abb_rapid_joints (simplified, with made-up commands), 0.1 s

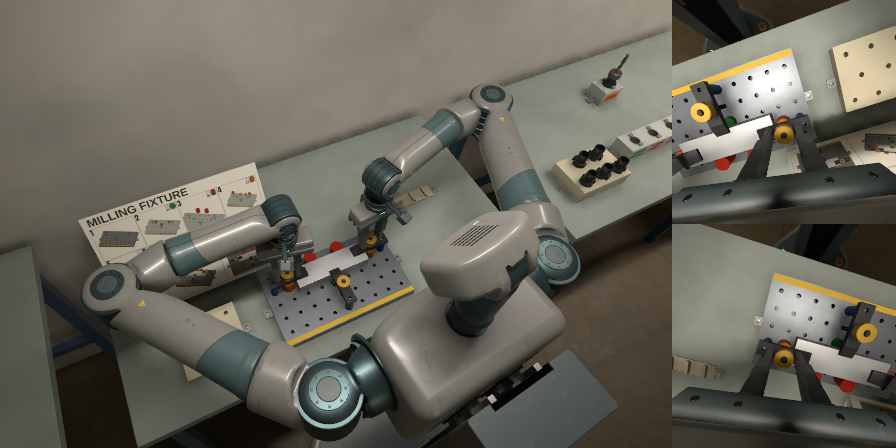R joints 92 31 -94 134 -90 87 -80, 417 -98 103, 0 0 -100, -4 100 0, 40. L joints 87 38 -87 133 88 -92 80, 438 141 104, 0 0 -100, 25 97 0, 40. Torso joints 704. Base. Camera -58 341 1136, 45 -31 -83, -51 -86 4
T_ROB_R: MoveAbsJ [92.1,31.2,-93.6,133.5,-90.4,87.0,-80.2], v10, fine, tool0;
T_ROB_R: g_MoveTo 40.2;
T_ROB_L: MoveAbsJ [86.9,38.2,-87.3,132.8,88.4,-92.2,79.9], v10, fine, tool0;
T_ROB_L: g_MoveTo 40.2;
Set_torso [704.1];
Set_base [0.0,0.0,0.0];

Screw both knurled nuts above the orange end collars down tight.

T_ROB_R: MoveAbsJ [92.3,31.1,-94.1,133.5,-90.6,86.6,-116.7], v20, fine, tool0;
T_ROB_L: MoveAbsJ [86.7,38.1,-87.2,132.7,88.3,-92.4,116.4], v10, fine, tool0;
Set_torso [705.3];
Set_base [0.0,-0.1,0.0];
